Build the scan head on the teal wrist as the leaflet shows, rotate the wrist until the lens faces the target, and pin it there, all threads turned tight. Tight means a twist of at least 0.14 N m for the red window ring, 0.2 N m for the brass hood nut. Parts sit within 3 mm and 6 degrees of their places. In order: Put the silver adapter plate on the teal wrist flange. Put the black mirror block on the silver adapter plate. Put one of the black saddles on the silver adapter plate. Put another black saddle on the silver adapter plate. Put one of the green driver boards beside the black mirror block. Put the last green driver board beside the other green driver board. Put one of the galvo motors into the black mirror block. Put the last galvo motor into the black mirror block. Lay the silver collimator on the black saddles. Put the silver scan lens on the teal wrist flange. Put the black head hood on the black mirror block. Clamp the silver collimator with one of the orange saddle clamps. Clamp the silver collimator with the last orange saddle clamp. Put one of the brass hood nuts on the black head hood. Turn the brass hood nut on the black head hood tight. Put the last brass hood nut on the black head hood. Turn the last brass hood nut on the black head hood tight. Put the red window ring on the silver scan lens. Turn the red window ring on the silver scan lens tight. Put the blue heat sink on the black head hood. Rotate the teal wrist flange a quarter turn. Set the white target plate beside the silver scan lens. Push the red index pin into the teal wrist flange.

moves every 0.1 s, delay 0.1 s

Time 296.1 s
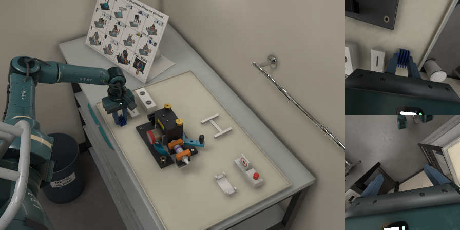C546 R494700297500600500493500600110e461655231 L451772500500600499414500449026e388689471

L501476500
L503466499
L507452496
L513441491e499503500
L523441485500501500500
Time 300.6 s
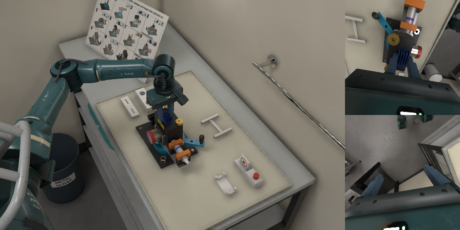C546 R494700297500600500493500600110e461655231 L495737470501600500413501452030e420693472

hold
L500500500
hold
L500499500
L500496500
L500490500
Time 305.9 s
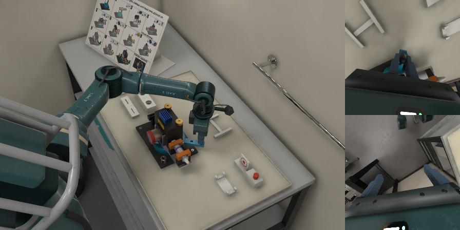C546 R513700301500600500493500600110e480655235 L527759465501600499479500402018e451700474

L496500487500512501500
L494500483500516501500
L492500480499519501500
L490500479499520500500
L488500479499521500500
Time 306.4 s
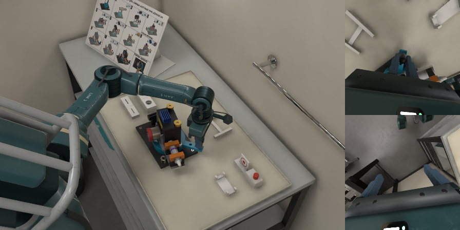C546 R513700302499600500493500600110e480655235 L524759458501600500453500412018e450700474

L487500480499521501500
L485500481500521501500
L484500482499521501500
L482500484499521501500
L481499485499522501500
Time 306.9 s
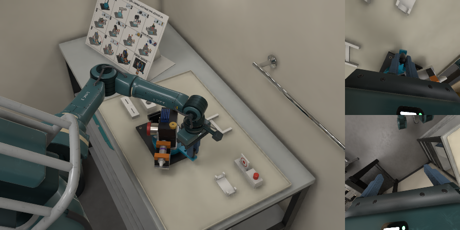C546 R513700302499600500493500600110e480655235 L517759449501600500423501437018e446699475

L480499486499522501500
L479499488499521501500
L479499490499521501500
L478499492500521501500
L477499493500521501500
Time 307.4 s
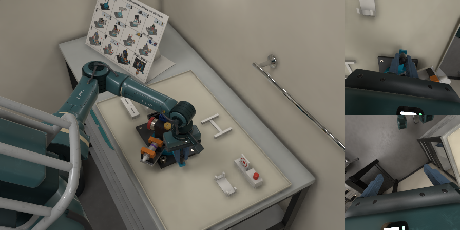C546 R513700302499600500493500600110e480655235 L507759443501600500404501473018e439697477

L477499495500521501500
L478499497499519501500
L480499499499517501500
L482499500500515501500
L485499500500512501500
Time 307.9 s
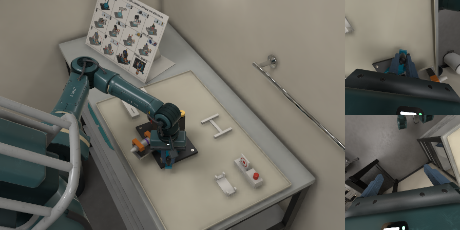C546 R513700301499600500493500600110e480655235 L496759442501600500400501509018e430694478

L488499500500509501500
L492499500500506501500
L494499500500503501500
hold
hold
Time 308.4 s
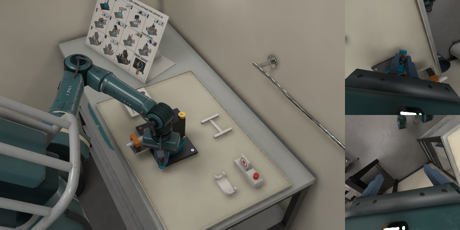C546 R513700302499600500493500600110e480655235 L492759442501600501402501522018e427692478

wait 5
L497499500500501501500
hold
L497499500
L498499500500500501500
hold
hold
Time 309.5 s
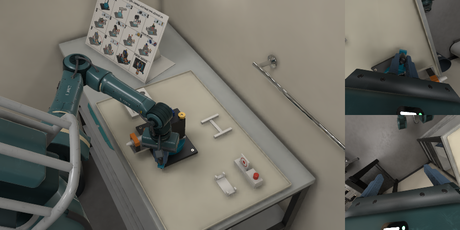C546 R513700301499600500493500600110e480655235 L492759442501600501403501523018e427692478

hold
hold
hold
L499499500
L500500500500500501518
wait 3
L500499500
L500496500
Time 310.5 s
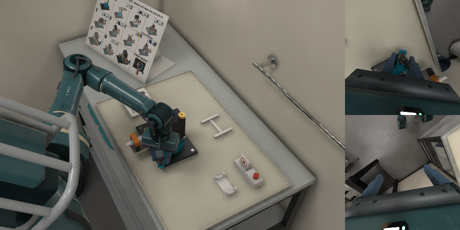C546 R513700301500600500493500600110e480655235 L492759442500600501403500523036e427692478

L500491500
L500484500
L503479500
L518480501500496500500
L535485502500492500500
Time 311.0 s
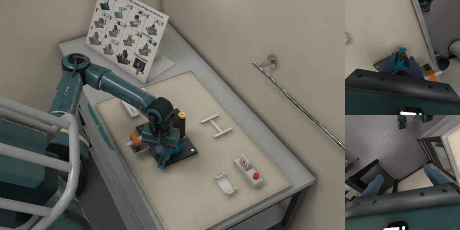C546 R513700301500600500493500600110e480655235 L493751442500600501403500522036e429693478

L549493502500487500500e545510496
L558499503500484500490
L560502503500481500500
L559504503500480500500
L560505503501479499500
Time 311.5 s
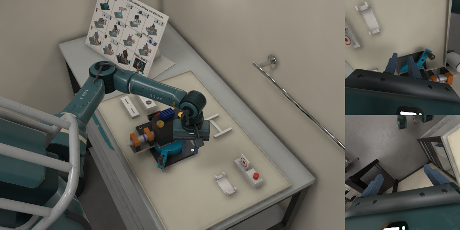C546 R513700301500600500493500600110e480655235 L522749444499600499400499494026e456698472

L560506503501479499500
L559507503501481499500
L556507503501483499500
L548507503501486499500
L539507502501490498500
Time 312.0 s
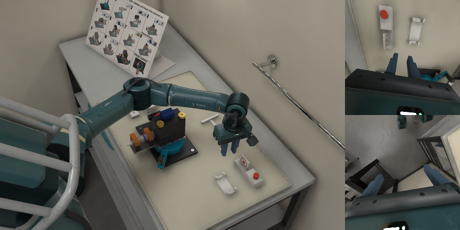C546 R513700301500600500493500600110e480655235 L553752445499600499409499460026e481701455

L526507502501494498500
L515507502501497499500
L507505502
hold
hold
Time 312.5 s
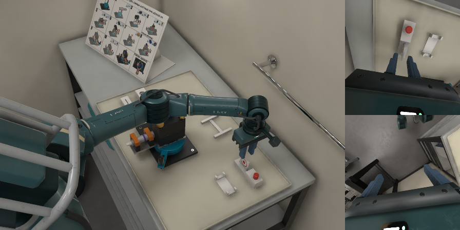C546 R513700301500600500493500600110e480655235 L563755446500600500412500452026e488701447

hold
hold
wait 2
L499503499
L499507499499500500500
L499513499
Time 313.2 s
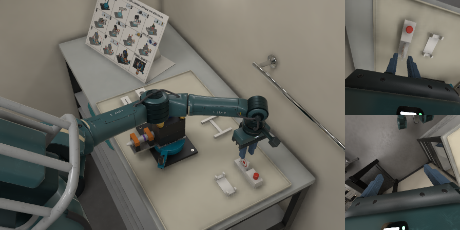C546 R513700301500600500493500600110e480655235 L563755445500600500412500452026e487702448

L499517499
L499516499
L500513500
L500509500
L500505500
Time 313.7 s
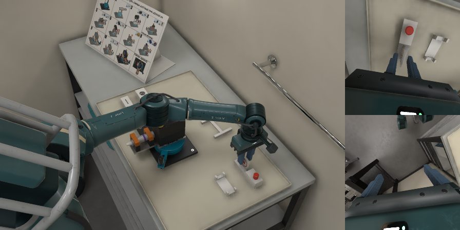C546 R513700301500600500493500600110e480655235 L563763445500600499412500452026e487705447

L500502500
hold
L500500500500500500474
hold
hold
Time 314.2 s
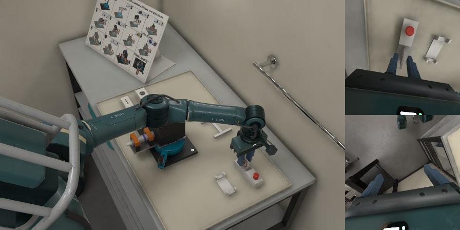C546 R513700301500600500493500600110e480655235 L563764445500600500412500452015e487705447

hold
hold
hold
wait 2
L500498500
L500494500
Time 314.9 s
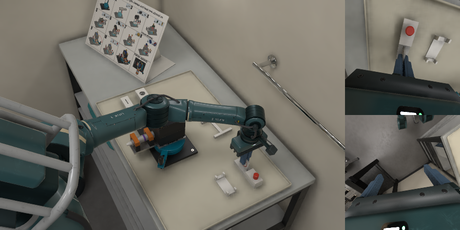C546 R513700301500600500493500600110e480655235 L563764445500600500412500452003e487705447

L500487500
L498480502500499500500
L486476514500493500500
L473476528500487500500
L465479538500482500500
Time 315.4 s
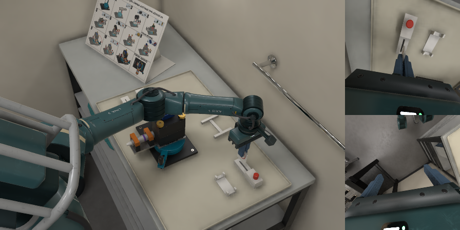C546 R513701301499600500493500600110e480655235 L557753451501600500417501444003e481701455

L461484541500478501500
L460489542500475501500
L460491541500473500500
L461491540500473500500
L462492539500473501500
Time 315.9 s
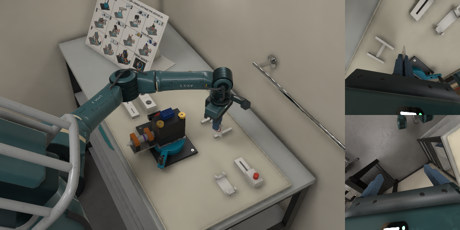C546 R513700301499600500493500600110e480655235 L535747474501600500453501412003e460698470

L463492539500473501500
L463491539500472500500
L462491539500472500500
L461492538500473500500
L459494534500474500500
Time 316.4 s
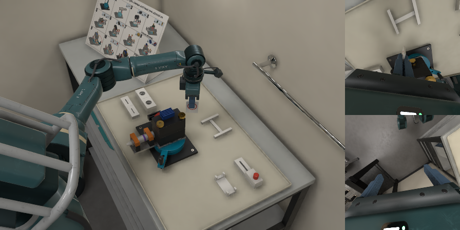C546 R513700301499600500493500600110e479655235 L514742495501600500503500400003e441695477

L455496529501475501500
L450501516501477501500
L450507502500480500500
L459510489499484500500
L472510481499488500500
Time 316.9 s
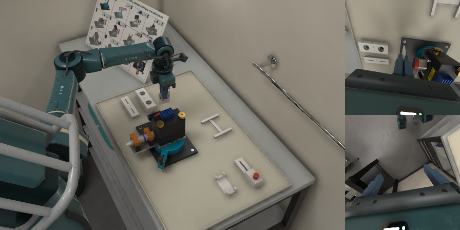C546 R513700301500600500493500600110e480655235 L489744501501600500543500410003e417688477

L483509482e480496497
L491506488500498501500
L496502494
hold
L500500500
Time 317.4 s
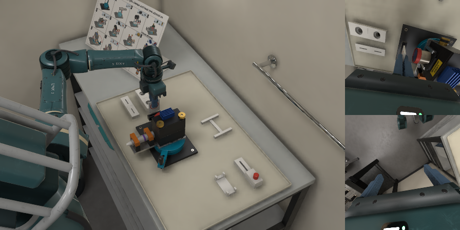C546 R513700301500600500493500600110e479656235 L484747495500600500548500412003e411687476

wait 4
L500501500500500499500
L501504500
L501505501
L501505501
L500505500
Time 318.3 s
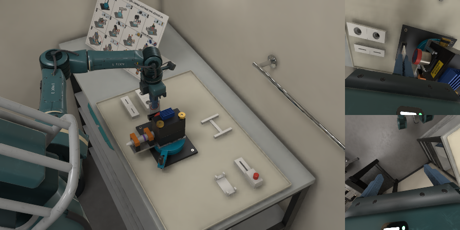C546 R513700301500600500493500600110e479656235 L484748496501600500548500412003e412687476

L500505500
L500504500
L500504500
L500506500
L500500500
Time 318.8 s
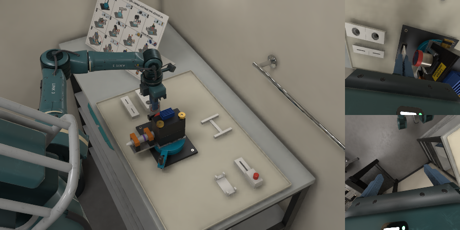C546 R513700301500600500493500600110e479656235 L484751496501600500548500412003e412687477

hold
L500497500
hold
hold
hold
hold
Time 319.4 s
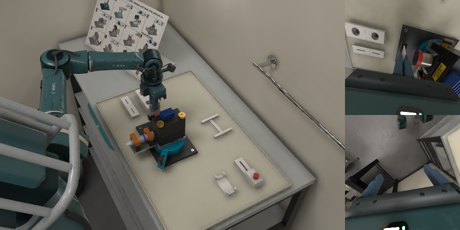C546 R513700301500600500493500600110e480656235 L484750496501600500548500412003e412687476

L501501500
L501502501
hold
L500501501
L499501501
L498501500
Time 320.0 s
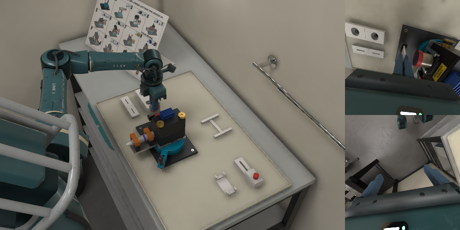C546 R513700301500600500493500600110e480656235 L484751496501600500548500412003e412687477

hold
L499500499500500500500
L500500499
L501500499
hold
